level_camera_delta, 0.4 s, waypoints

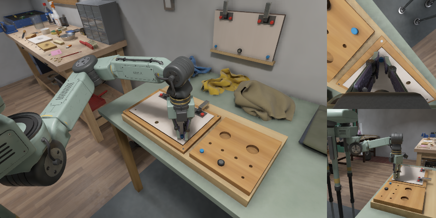R 18 491 477, 0 100 1, -100 0 -1, 11. Base. Camera 571, -6 62 79, 100 10 0

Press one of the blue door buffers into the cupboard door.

R500506500500500500495
